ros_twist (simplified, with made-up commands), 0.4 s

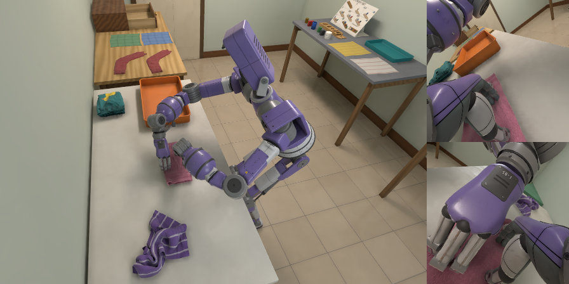R 561 -6 22, 0 0 -100, 0 100 0, 59, tips 15 10 124, 21 84 125, 4 84 125, -13 84 122. L 476 -12 20, 0 0 -100, 0 100 0, 58, tips 15 -10 124, 21 -83 126, 4 -83 125, -13 -84 121. Base. Camera 619 855 1034, -23 -66 -71, -96 28 5

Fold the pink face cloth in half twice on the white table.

right_twist: {linear: {x: 0.000, y: 0.000, z: -0.004}, angular: {x: 0.00, y: 0.00, z: 0.00}}
right_gripper: {position: 0.058}
right_thumb: {thumb_x: 0.002, thumb_y: 0.003, thumb_z: 0.002}
right_index: {index_x: 0.000, index_y: 0.000, index_z: 0.002}
right_middle: {middle_x: 0.000, middle_y: 0.000, middle_z: 0.000}
right_ring: {ring_x: 0.000, ring_y: 0.000, ring_z: 0.000}
left_twist: {linear: {x: 0.000, y: 0.000, z: -0.001}, angular: {x: 0.00, y: 0.00, z: 0.00}}
left_gripper: {position: 0.058}
left_thumb: {thumb_x: 0.002, thumb_y: -0.001, thumb_z: 0.000}
left_index: {index_x: -0.002, index_y: 0.000, index_z: 0.002}
left_middle: {middle_x: 0.000, middle_y: -0.003, middle_z: 0.000}
left_ring: {ring_x: 0.000, ring_y: 0.000, ring_z: 0.000}
cmd_vel: {linear: {x: 0.000, y: 0.000}, angular: {z: 0.000}}
